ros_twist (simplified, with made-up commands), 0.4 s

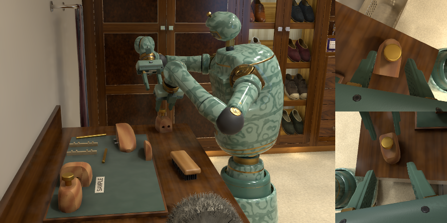R 462 81 168, -16 58 -80, 97 26 0, 50. L 430 187 103, 13 -57 -81, -97 -24 1, 46. Base. Camera 599 1671 499, -12 -96 -27, -99 12 1

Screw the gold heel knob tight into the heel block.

right_twist: {linear: {x: -0.034, y: 0.097, z: -0.056}, angular: {x: -0.63, y: -0.17, z: 0.00}}
right_gripper: {position: 0.050}
left_twist: {linear: {x: -0.013, y: 0.044, z: -0.103}, angular: {x: -0.62, y: -0.15, z: 0.00}}
left_gripper: {position: 0.079}
cmd_vel: {linear: {x: 0.000, y: 0.000}, angular: {z: 0.000}}
